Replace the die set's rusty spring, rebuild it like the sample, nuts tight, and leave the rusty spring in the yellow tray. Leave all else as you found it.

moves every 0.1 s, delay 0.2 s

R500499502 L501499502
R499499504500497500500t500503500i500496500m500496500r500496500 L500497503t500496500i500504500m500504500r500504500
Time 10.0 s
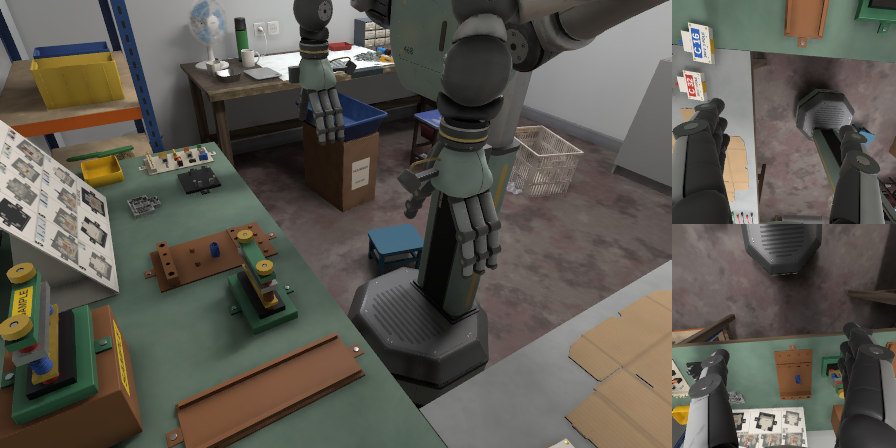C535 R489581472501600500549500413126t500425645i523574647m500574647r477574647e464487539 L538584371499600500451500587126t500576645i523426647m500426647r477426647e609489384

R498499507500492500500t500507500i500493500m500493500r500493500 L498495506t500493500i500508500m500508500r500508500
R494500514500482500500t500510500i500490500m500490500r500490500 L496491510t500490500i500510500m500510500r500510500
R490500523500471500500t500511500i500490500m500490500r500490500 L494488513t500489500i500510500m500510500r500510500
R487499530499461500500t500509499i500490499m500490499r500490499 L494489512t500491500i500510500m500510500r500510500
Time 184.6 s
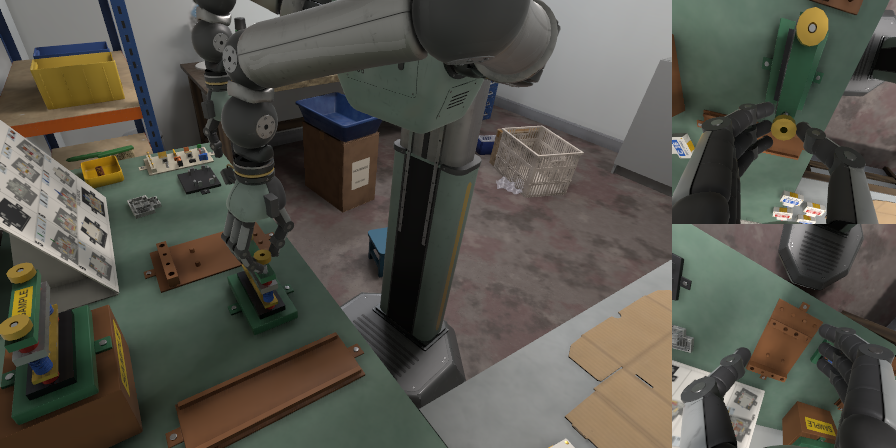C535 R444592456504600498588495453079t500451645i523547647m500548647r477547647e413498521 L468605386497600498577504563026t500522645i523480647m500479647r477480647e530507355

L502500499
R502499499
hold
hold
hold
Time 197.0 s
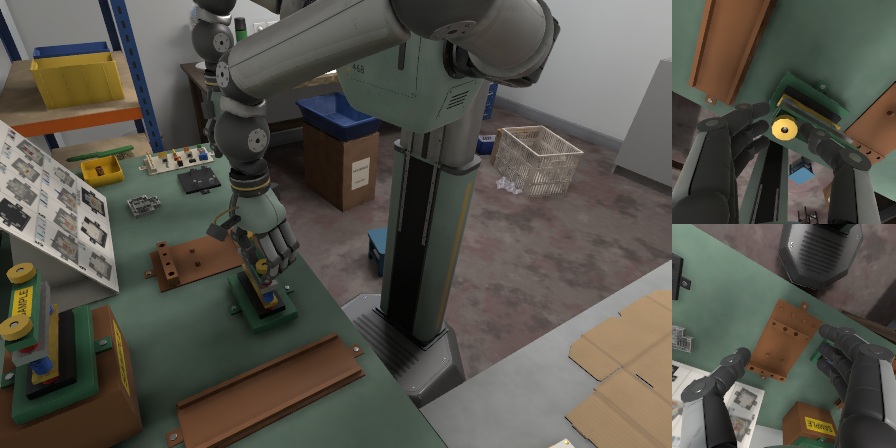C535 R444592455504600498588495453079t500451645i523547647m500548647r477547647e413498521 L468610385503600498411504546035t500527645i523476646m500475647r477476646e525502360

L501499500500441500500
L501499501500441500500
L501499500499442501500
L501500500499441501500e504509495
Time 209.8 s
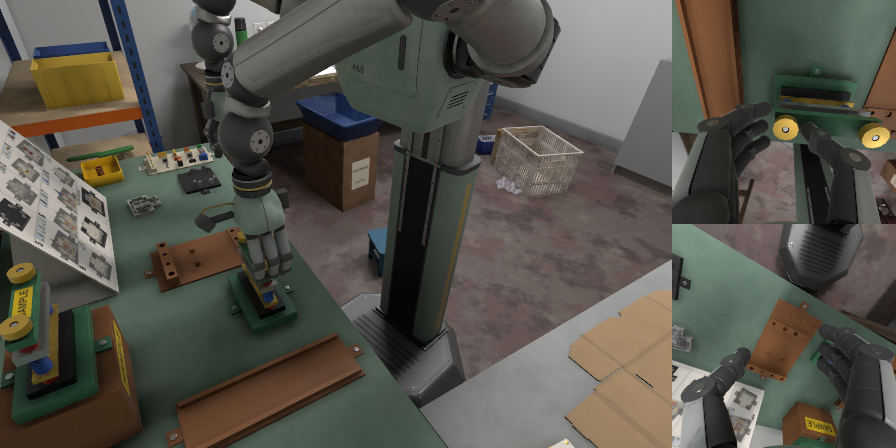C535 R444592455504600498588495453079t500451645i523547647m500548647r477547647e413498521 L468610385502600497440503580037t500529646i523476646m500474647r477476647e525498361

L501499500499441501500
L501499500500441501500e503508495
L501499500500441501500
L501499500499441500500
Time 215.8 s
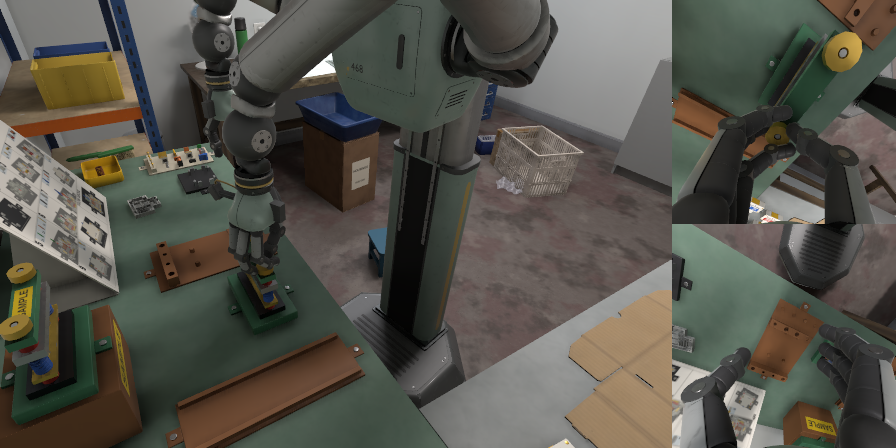C535 R444592456504600498588496453079t500451645i523547647m500548647r477547647e413497520 L467611388498600498555503583017t500511642i523499641m500477648r477508636e523491367

Lt500486493
Lt500489495m500514496r500490506
L505499489t500496498i500501500m500505499r500497502
L505497489t500500499m500499500r500499500
Lt500500499i500500499
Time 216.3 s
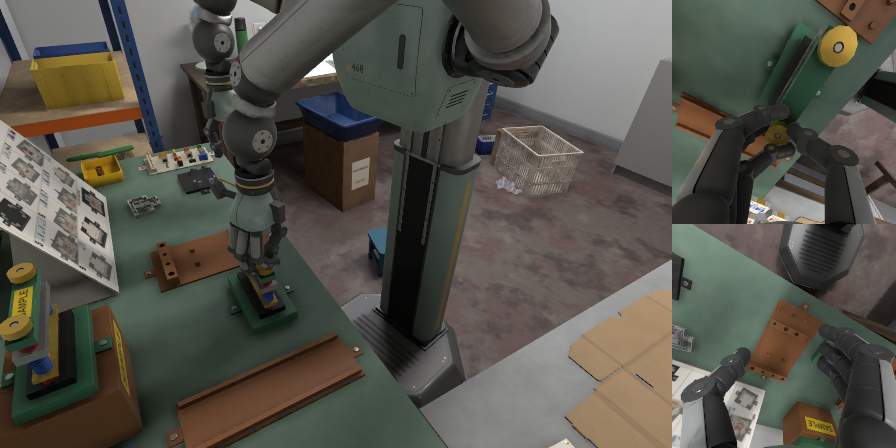C535 R444593456504600498588496453079t500451645i523547647m500548647r477547647e413497520 L467611388498600498557503582018t500512642i523496642m500476648r477508636e523491367

Lt500497499i500499500m500498500r500499500
Lt500496498i500498500r500498500
R501499500 Lt500496499i500496501m500497500r500497501
Lt500501499i500488503m500495500r500487505
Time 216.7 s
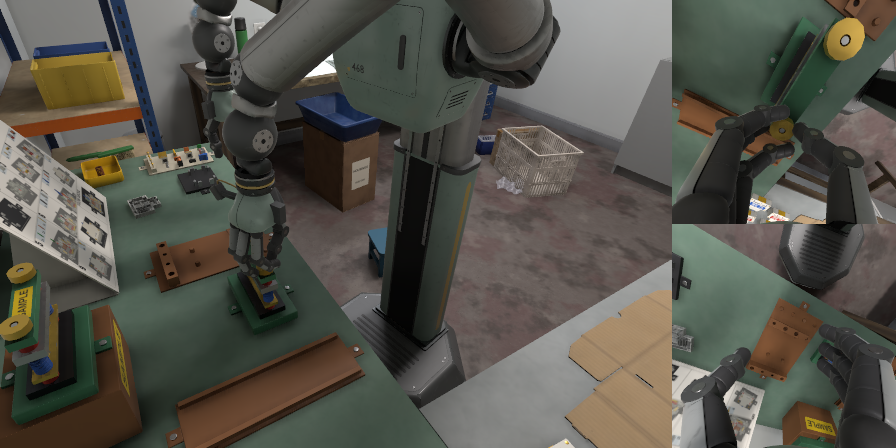C535 R444592455504600498588496453079t500451645i523547647m500548647r477547647e413497520 L468610386498600498557503582026t500519644i523497641m500475648r477507636e524490367

L503499496t500499499i500490503m500500499r500486506
L503493497t500503500i500488503m500498499r500481507
L503485497500499500500t500507500i500487502m500496499r500480505
L505474496500495501500t500512500i500485502m500492499r500479504
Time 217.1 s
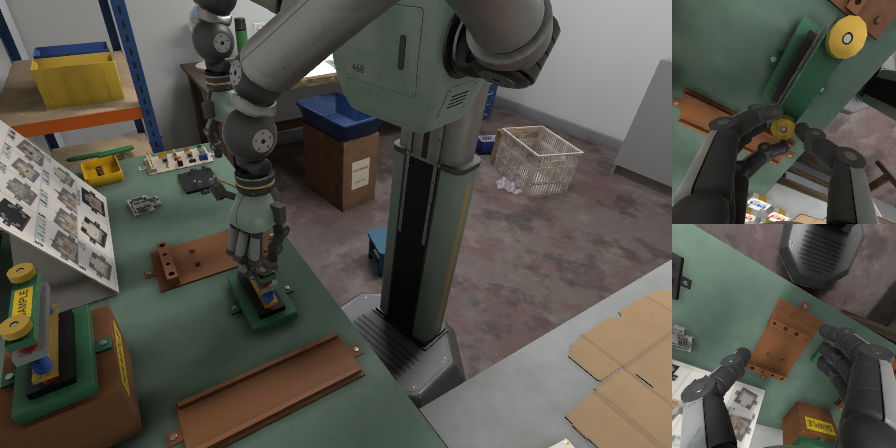C535 R444592455504600498588496453079t500451645i523547647m500548647r477547647e413497520 L468610386498600497557503582032t500522644i523488644m500472648r477497640e524490367

L511468492500488501500t500514500i500485501m500490499r500481502
L522473480500472500500t500513501i500486501m500489500r500483502
L532483469500456500500t500512501i500487501m500488500r500485501e537503477
L538491463500448500500t500512500i500487500m500488500r500486500e543521466
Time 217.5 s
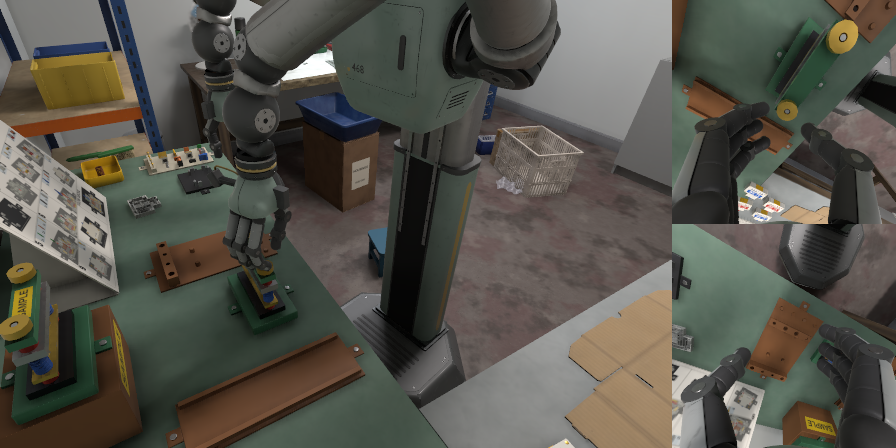C535 R444592455504600498588496453079t500451645i523547647m500548647r477547647e413497521 L470600384498600497549504587047t500531644i523473646m500466647r477474646e531484366

L541493459500444500500t500513500i500487500m500488500r500487500e547525467
L541494459499444500500t500509500m500493500
L539494464499447500500t500505500i500495500m500497500
L533494470499454500500m500501500
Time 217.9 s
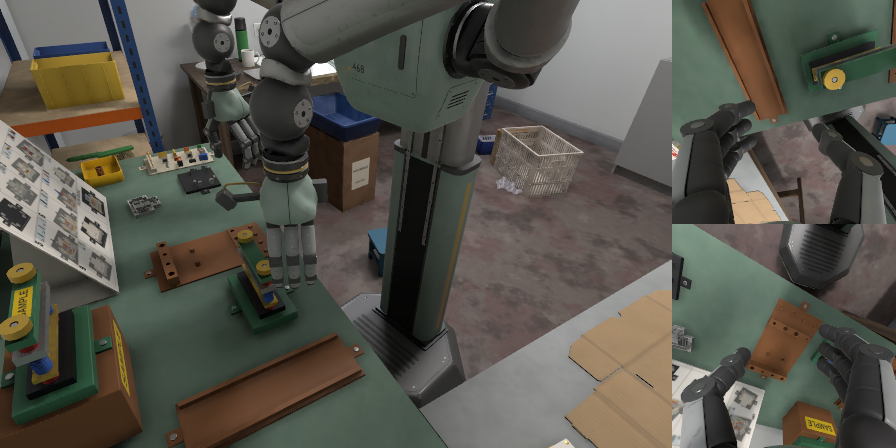C535 R444592455504600498588496453079t500451645i523547647m500548647r477547647e413497521 L485595368500600497476503597074t500544645i523458647m500452647r477457647e550490353

L526495476499464500500m500502500
L518497483500475499500m500503500
L510498491500485499500
L504499496
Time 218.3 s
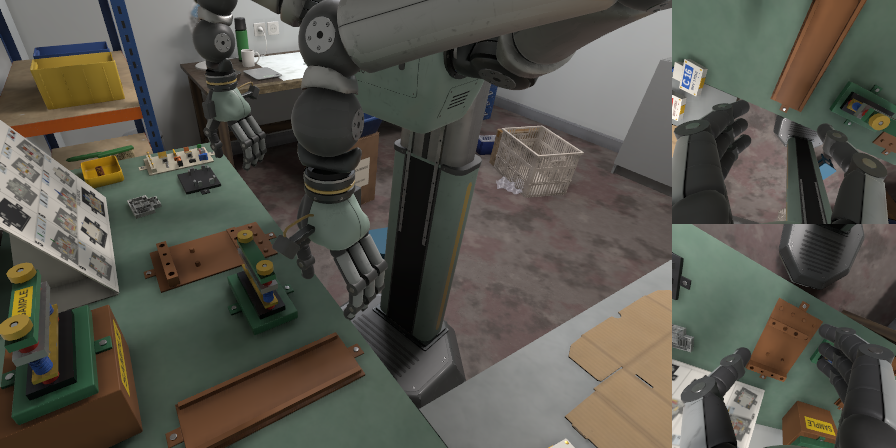C535 R445592455504600498588496453079t500451645i523547647m500548647r477547647e413497521 L500593353502600498419503559081t500549645i523453647m500450647r477453647e567495348

L501499500499498500500
hold
L501499501
hold
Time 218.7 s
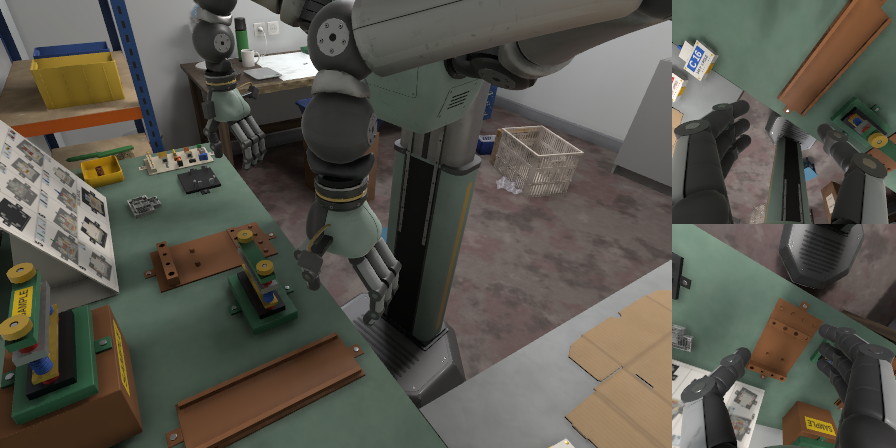C535 R444592455504600498588496453079t500451645i523547647m500548647r477547647e413497521 L502593350503600498412504547079t500549645i523453647m500452647r477453647e569496347

hold
hold
hold
hold
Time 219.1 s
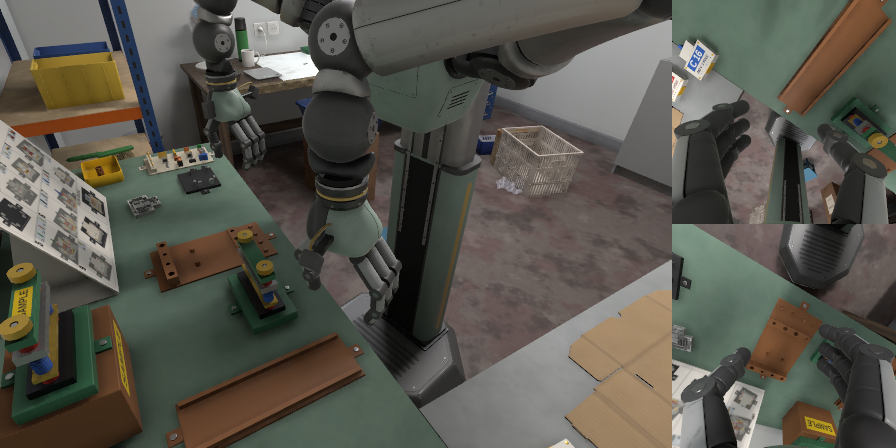C535 R444592455504600498588496453079t500451645i523547647m500548647r477547647e413497521 L502593350503600498412504547079t500549645i523453647m500452647r477453647e569496347

hold
hold
hold
hold
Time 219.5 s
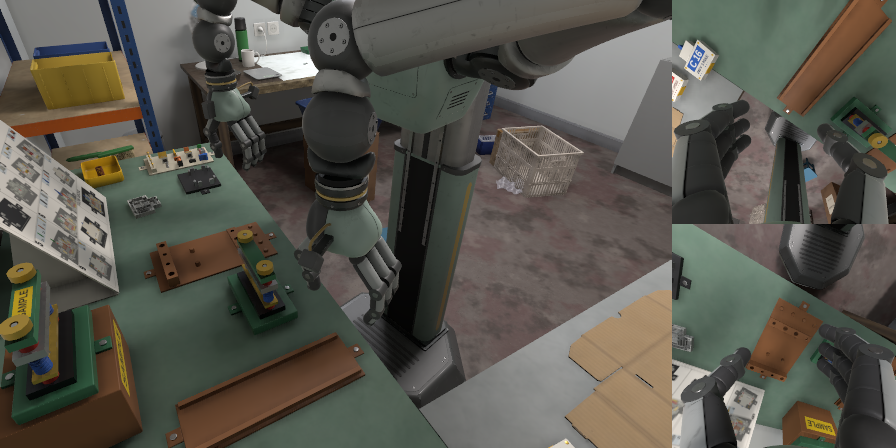C535 R444592455504600498588496453079t500451645i523547647m500548647r477547647e413497521 L502593350503600498412504547079t500549645i523453647m500452647r477453647e569496347

hold
